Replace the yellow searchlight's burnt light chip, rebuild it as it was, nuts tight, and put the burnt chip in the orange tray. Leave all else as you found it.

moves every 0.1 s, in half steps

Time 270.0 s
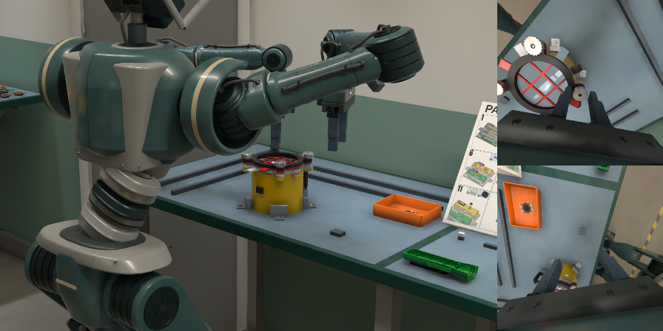C516 R547609688500600500468500405070e562548614 L517625749500600501499499600032e444575770

L500500500499376498500
L500500500499376498500e500498503
L500500500500376500500
L500498500502376499500
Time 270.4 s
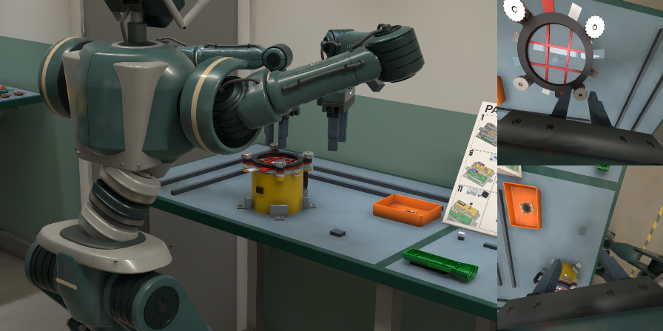C516 R546609688500600500468500405070e562548614 L517625749500600500429500571032e444575769

L500500500502374499500e498500501
L500500500499376498500
L500500500499376498500e500498503
L500500500500376500500
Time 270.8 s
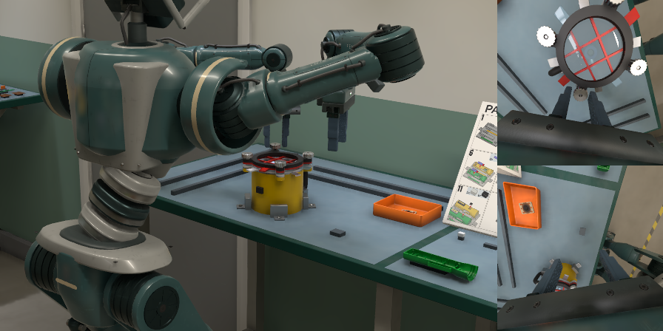C516 R546609688500600500468500405070e562548614 L517625749500600499401500488032e444576770

L500500500502392499490
L500500500502476499500
L500500500500566500500e497498503
L500500500498614501500
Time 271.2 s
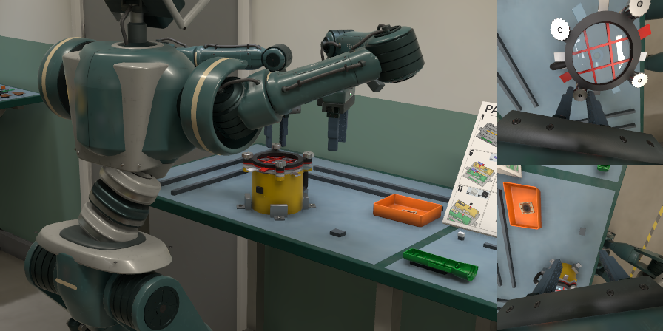C516 R546609688500600500468500405070e562548614 L517625749500600500402500478025e444576770

L500500500498624501500
L500500500501624502500e501496502
L500500500501624502500
L500500500500624503500
